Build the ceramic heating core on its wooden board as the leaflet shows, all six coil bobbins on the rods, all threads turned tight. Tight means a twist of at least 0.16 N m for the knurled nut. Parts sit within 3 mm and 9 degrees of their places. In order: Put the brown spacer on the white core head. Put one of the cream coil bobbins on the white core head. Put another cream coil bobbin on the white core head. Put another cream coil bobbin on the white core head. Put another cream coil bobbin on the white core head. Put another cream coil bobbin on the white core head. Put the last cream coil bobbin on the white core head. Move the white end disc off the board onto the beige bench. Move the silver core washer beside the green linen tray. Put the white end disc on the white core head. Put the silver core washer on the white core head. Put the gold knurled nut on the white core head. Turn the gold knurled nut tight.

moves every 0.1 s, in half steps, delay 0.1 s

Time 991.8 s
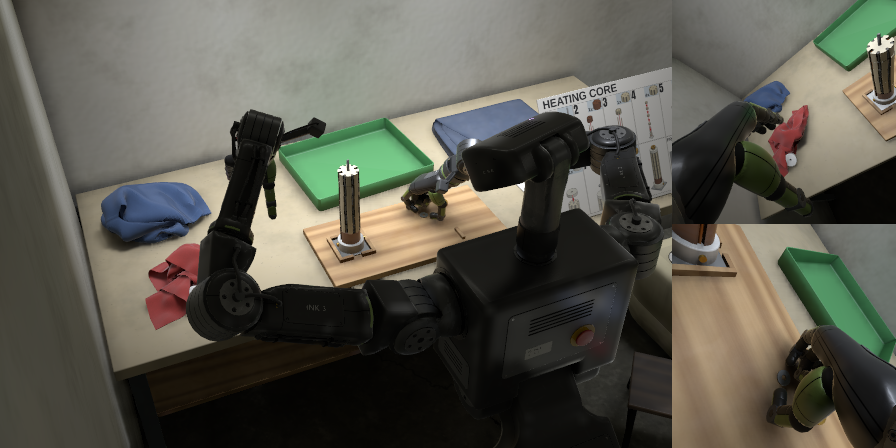C538 R540791626500600500417500555018t517524606i517570607m507543574r490540566l479539559e634730596 L456713544500600500537500407096t515512623i521394624m504394625r487393622l472396602e451694452

hold
hold
Rt500505500i500495500
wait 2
Ri501495500
Ri501495500
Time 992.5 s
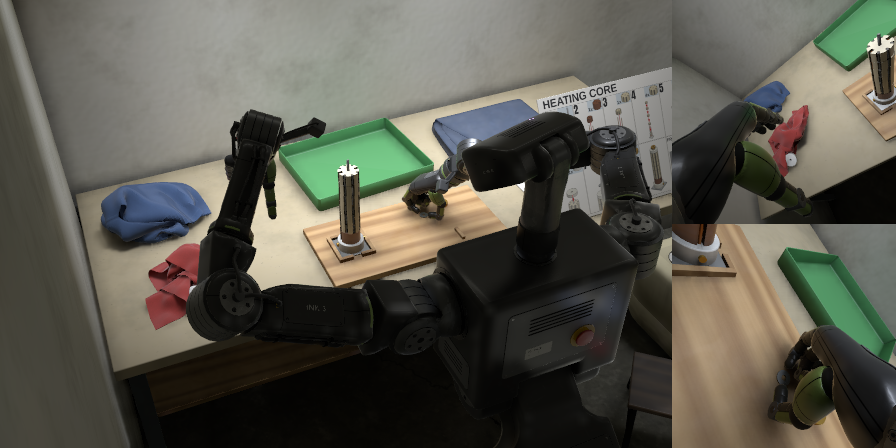C538 R540791626500600500417500555011t517528606i517565608m507543574r490540566l479539559e634730596 L456713544500600500537500407096t515512623i521394624m504394625r487393622l472396602e451694452

Rt500497500
Rt500496500i500495500
Ri500495500
Ri500495500
